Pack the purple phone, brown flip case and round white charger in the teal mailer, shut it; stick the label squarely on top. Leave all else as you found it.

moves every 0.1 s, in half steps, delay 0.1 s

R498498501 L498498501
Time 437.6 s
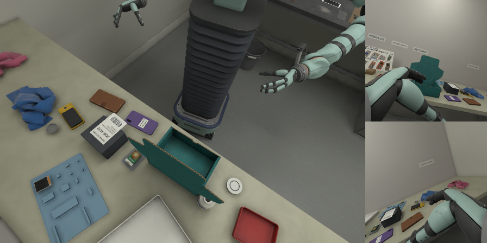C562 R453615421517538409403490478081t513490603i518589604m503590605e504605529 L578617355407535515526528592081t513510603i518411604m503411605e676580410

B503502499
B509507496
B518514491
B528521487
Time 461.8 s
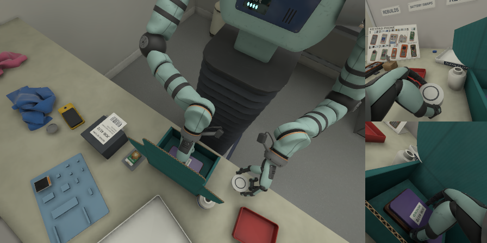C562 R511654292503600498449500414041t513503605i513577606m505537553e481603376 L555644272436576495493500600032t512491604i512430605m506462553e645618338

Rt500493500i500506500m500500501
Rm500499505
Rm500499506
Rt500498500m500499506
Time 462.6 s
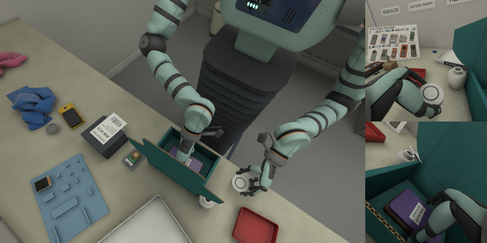C562 R511654292503600498449500414052t513495605i513583605m505536562e481603376 L555644272436576495493500600032t512491604i512430605m506462553e645618338

hold
hold
R499498503
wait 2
R499474503500502500500 L467476508501510504500
R499446503 L432456514500520510500
R498424504 L423448518498524511500e472498451
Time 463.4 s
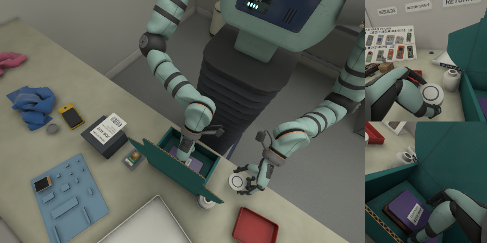C562 R510649292503600498448500415052t513495605i513583605m505536562e481603376 L548640274433574500500500600032t512491604i512430605m506462553e642619334

R495414511498502497500 L425446522498526508500t502485498m500500499
R477426523492504488500e465490526 L429446527498528508500
R455444533485508481500 L430444533498530508500
R442458539480510475500 L433444540498532504500
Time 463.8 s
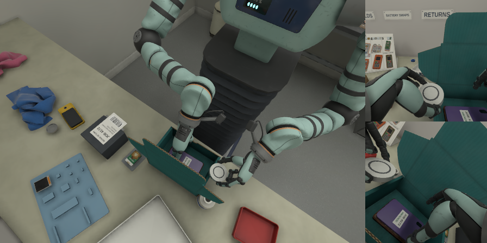C562 R506633296511599492445499416052t513495605i513583605m505536562e474601382 L532629279430570513521502598032t513491604i512430605m506462552e635617323

R437464543478510474500 L440452543498532501500
R437468543478510474500 L452488540498532494500
R439470541478508474500 L463528537498532487500
R440470540480508475500 L463550535498530487500
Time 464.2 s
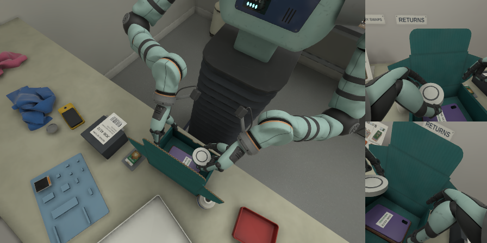C562 R492626304529592474439497421052t513495605i513583605m505536562e464599402 L520627289438573529544502590032t513491604i512430605m506462552e628615313

R442468539480510475500e468472585 L455560530498524489500
R439468539478510474500 L449568520498514494500
R439470539478510474500 L447570511
R440472540478510474500 L466564504
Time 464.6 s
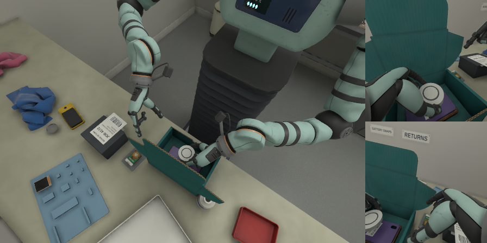C562 R479619312544579457432497426052t513495605i513583605m505536562e458593420 L509642293446577535554500584032t513491604i512430605m506462552e619615312

R442470539478510474500 L488556501500500500500
R445470537479510476500 L502542499e494500499
R452472532480508477500 L504528499t500489499i501511499
R462480526485506481500 L504514499t500496500i500504500
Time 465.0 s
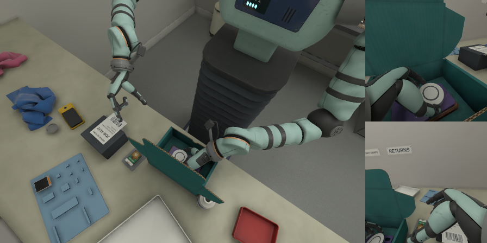C562 R467613320553562443427499431052t513495605i513583605m505536562e456586435 L507652293446577535555500584032t513491604i512430605m506462552e617615313

R475486517489504488500 L503502501t500501500i500499500
R488490508 Lt500501500i500499500
R498496504499502498500 Lt500502500i500498500
Lt500502500i500498500
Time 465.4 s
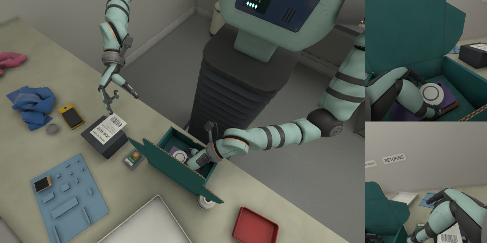C562 R463611322556556439426500433052t513495605i513583605m505536562e456583438 L507653293446577535554500584035t513493604i512428605m506462552e617615313

R504496499 Lt500506500i500495500m500500502
Lt500508500i500494500m500501505
Lt500506500m500501507
Lm500501506
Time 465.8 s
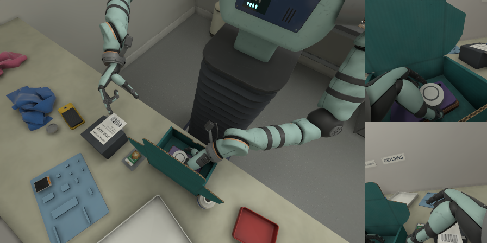C562 R463611322556556438426501433052t513495605i513583605m505536562e456583438 L508653293446577535554500584044t513500604i512422605m506463557e617615313

Lm500500505
hold
hold
R506498501
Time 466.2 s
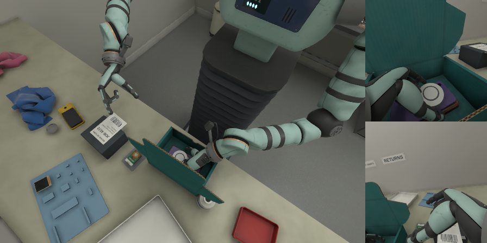C562 R463611322556556438426501433052t513495605i513583605m505536562e456583438 L508653293446577535554500584046t513501604i512421605m506464562e617615313

R507498500
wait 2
R503496501
hold
L502486499
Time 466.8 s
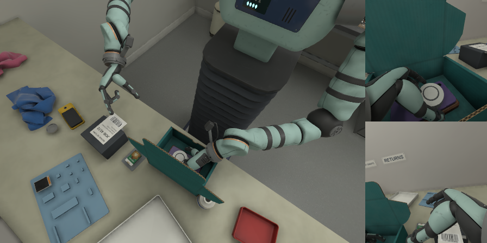C562 R463611322556556438426501433052t513495605i513583605m505536562e456583438 L508653293446577535554500584046t513501604i512421605m506464562e617615313

L502468499
L507448500
L515430497
L524428493
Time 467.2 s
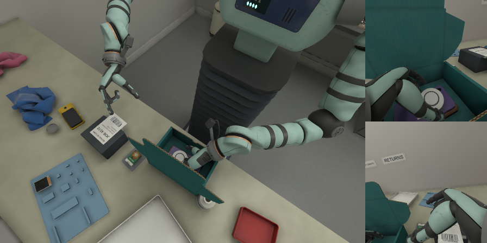C562 R463611322556556438426501433052t513495605i513583605m505536562e456583438 L508644293446577535554500584046t513501604i512421605m506464562e618614311

L533436485
L535452481
L531466482
L521480488
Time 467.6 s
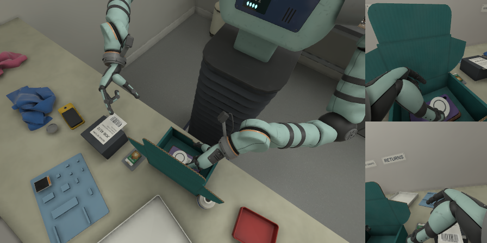C562 R463611322556556438426501433052t513495605i513583605m505536562e456583438 L515632290446577535554500584046t513501604i512421605m506464562e624612307

hold
hold
hold
Li501499500m499500501
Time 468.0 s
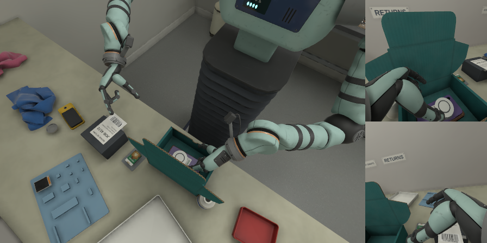C562 R463611322556556438426501433052t513495605i513583605m505536562e456583438 L516631289446577535554500584046t513501604i512421605m506464562e625611307

Lt500502500i502497500m499499510
Lt500506500i503493500m498492527
Lt500508499i504491499m498468539
Lt500507499i504494499m499450532
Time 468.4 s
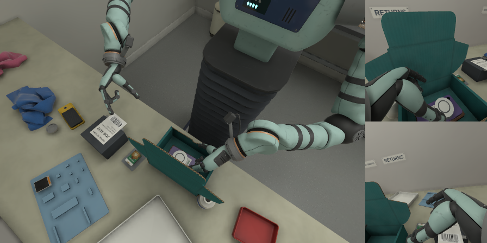C562 R463611322556556439426501433052t513495605i513583605m505536562e456583438 L516631289446577535554500584059t513506604i515414605m504455590e625611307

Lm500461516
Lm501477502
Li500499500m500489499
hold
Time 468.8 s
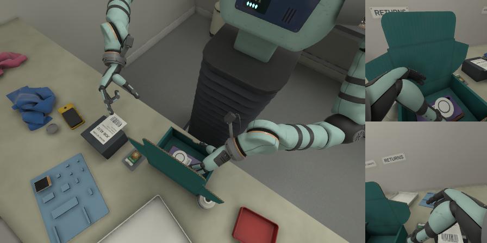C562 R463611322556556438426501433052t513495605i513583605m505536562e456583438 L516631289446577535554500584081t513510603i518411604m504415606e625611307

Rm500500501
Rt500499500i501502500m500501510
Rt500497499i503504499m499508527
Rt500495499i505505499m498532539
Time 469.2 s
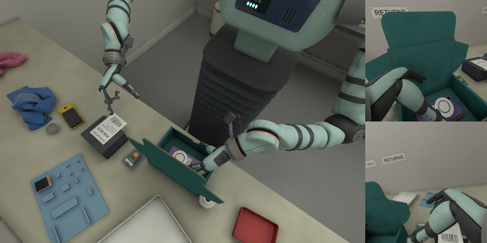C562 R463611322556556438426501433054t513494604i514585605m505537574e456583438 L516631289446577535554500584081t513510603i518412605m503410605e625611307

Rt500495499i504504499m499550531
Rm500539516
Rm500523502
Rm500511500
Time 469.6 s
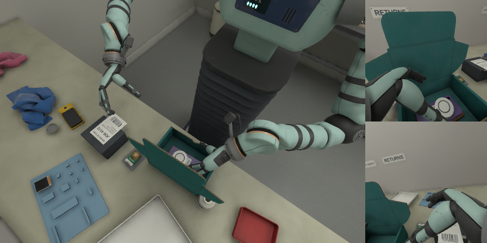C562 R463611322556556438426501433081t512490603i518589604m504581606e456583438 L516631289446577535554500584081t513510603i518412605m503410605e625611307

hold
R500496490500502500500t500505501i500495501m500493500 L515498494
R497496473497508499500t500511501i500489501m500489499 L538500484
R495496453495516496500t500513501i500488501m500489500 L560498471501500502500
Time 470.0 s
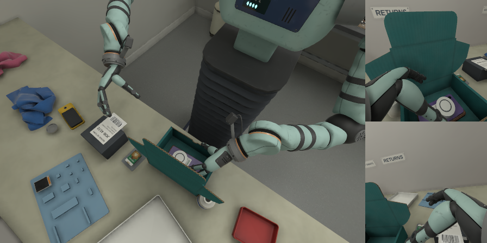C562 R462611319554555437424500435075t513495604i518583605m504581605e457586436 L520631287446577535554500584081t513510603i518412605m503410605e629610306

R494496434494522494500t500513500i500488500m500489500 L581494460501498502500
R503502430494520494500t500511500i500489500m500488500 L586476456502494506500t500495501i500506501m500506500e582464486
R519512439496514498500t500512500i500489500m500488500 L581452460504488509500t500490501i500512501m500511500
R527518455t500512500i500489500m500488500 L571434462506484513500t500487501i500511500m500512500
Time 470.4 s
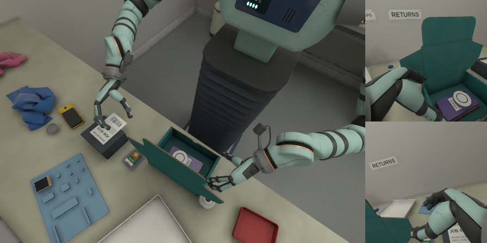C562 R463613305547551428416501446046t513509605i518569606m504567605e465601422 L537626278441574533550501587075t513505604i517419607m503416605e646604304

R527516472t500502500i500499500m500499500 L559424462506480515500t500488500m500512500
R518512488498502501500t501507499i500496499m500498499 L542432455505476518500t500489500i500507499m500512500
R508504497t500502500i500496500m500497500 L524450445506474520500t500489500i500511500m500512500
Rt500504500i500495500 L507470439509472520500t500488500i500512500m500512500
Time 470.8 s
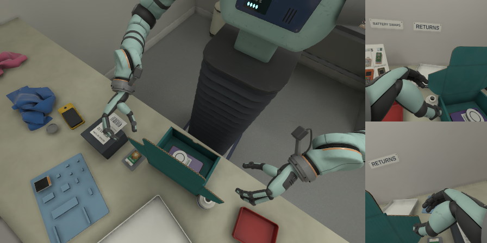C562 R467616300546551427415500447033t513517604i518562605m504562605e470606418 L547612267427564525534502594048t513491605i517430605m503431605e654600305

Rt500502500i500498500m500499500 L494488434510470522500t500497500i500505500m500504500
Rt500509498i500495499m500497499 L481504443506474520500t500496500i500502500m500501500
Rt500501500i500498500m500499500 L465516466505480514500t500500499i500503500m500502500
Rt500505499i500496499m500497499 L459520489503486508500t500496500i500504500m500504500
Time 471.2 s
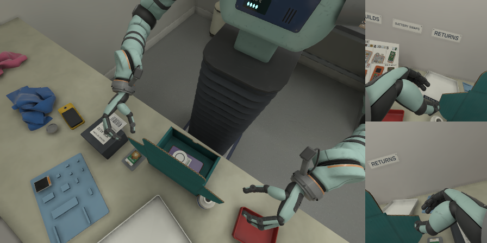C562 R467616300546551427415500447023t513522604i517558605m504559605e470606418 L542612254415551514516499599036t513485605i517437605m503436605e645607308

Rt500497501i500502501m500501501 L460520508t500499500i500502500m500501500
L471514515498498501500t500492499i500505499m500502499
R501496502 Lt499500500i500501500m500501500
Ri500501500 Lt500495499i500504499m500503499
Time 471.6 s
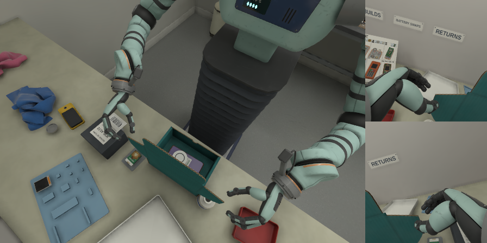C562 R467616300546551427415500447027t513520604i518559606m504560606e470606418 L536615256414550512513500599027t513480604i517441605m503439605e639611311

Rt500499500 L501498502t500501500i500499500m500501500
Lt500496500i500502500
Lt500501501i500498501m500500501
hold
R499496503 Lt500502500
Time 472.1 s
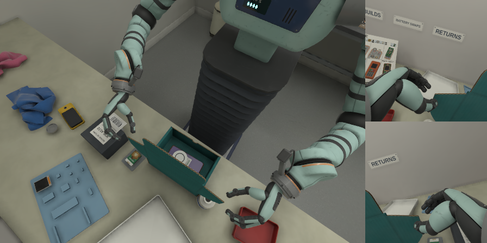C562 R467616300546551427415500447028t513519604i518560606m504560606e469605418 L536616256414550512513500599026t513479604i517441605m503440605e638611311

hold
R499498503
hold
hold
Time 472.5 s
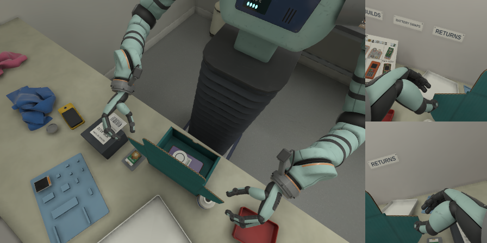C562 R466616300546551427415500447028t513519604i518560606m504560606e469605418 L536616256414550512513500599028t513481604i517440606m503440605e638611311

R512504492t500503500i500496500m500496500 L488506508t500497500i500504500m500503500
R525512483t500505499i500496499m500497499 L476514514t500495499i500505499m500502499
R530516480499500498500t501518495i500488496m500493497 L471516517t502482496i500513497m500506498
R527514482t500502500i500498500m500498500 L472514516t500499500i500502500m500501500
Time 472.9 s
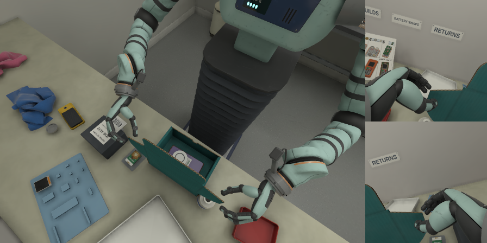C562 R470618297546550427415501447016t513526603i518554604m504556605e473608415 L531619258414550512513500599017t513474603i517447605m503444605e634614313

R517508489t501511497i500492498m500495499 L483508511t501490497i500508498m500505499
R506500498t499493502i500504502m500502501 Lt499507502i500495501m500499501
Ri500504501
Rt499495502i500502502m500499501 L501496502t499504502i500499501m500501501
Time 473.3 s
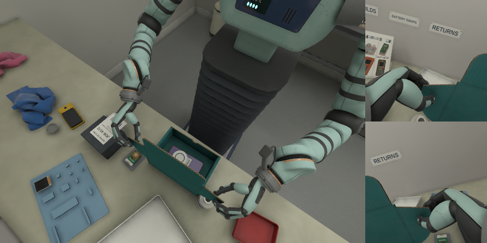C562 R472620296546550427415501447015t513527603i518553605m504555605e475610414 L529620259414550512513500599015t513474604i517447605m503445605e632615315

Rt500502501i500497500m500496500 Lt500497501m500504501
Ri500495500 Li500504500m500505500
Rt500505500i500494500m500495500 Lt500495500i500504500m500506500
Rt500505500i500495500m500496500 Lt500495500i500504501m500506500
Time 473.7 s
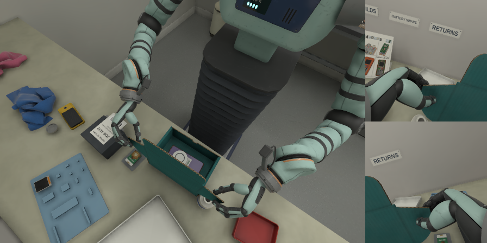C562 R472620296546550427415501447009t513528604i518550606m504550605e475610414 L529620259414550512513500599009t513471605i517450605m503450606e632615315

Rt500504500i500494500m500496500 Lt500495500i500504500m500506500
Rt500504500i500494500m500495500 Lt500495500i500506500m500506500
Rt500499500m500497500 Lt500493498i500506498m500504498
Rt502515494i499491495m500496497 Lt503478490i499514493m501508495
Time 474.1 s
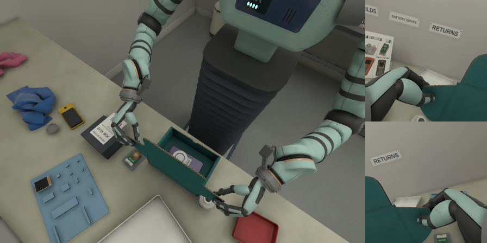C562 R472620296546550427415501447002t512530605i518544606m504546606e475610414 L529620259414550512513500599001t513468605i518456606m503453607e632615314

Rt504530484i498482489m500492495 Lt505466479i498521487m501513492
R503498501500504500500t507539474i498477484m500489493 L501498502500498500500t506463475i498523486m501515491
R509496506500516500500t506536476 L504498509500486500500i498524485m500516491
R515496514501528502500t507535477i498477486m502488493 L505496518500472500500
